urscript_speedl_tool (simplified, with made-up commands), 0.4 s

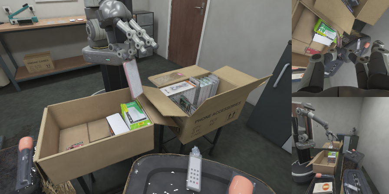R -71 194 531, 31 91 -28, 79 -41 -45, 0, tips 0 -10 175, 30 105 172, 0 8 178, -30 96 176. Camera 1075, -1 58 81, 100 2 0

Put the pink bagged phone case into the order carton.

speedl(in_tool([-0.167, -0.128, 0.014, -0.13, -0.24, 0.63]), a=5)
rq_move(255)
set_thumb([0.000, 0.000, 0.000])
set_index([0.000, 0.000, 0.000])
set_middle([0.000, 0.000, 0.000])
set_ring([0.000, 0.000, 0.000])
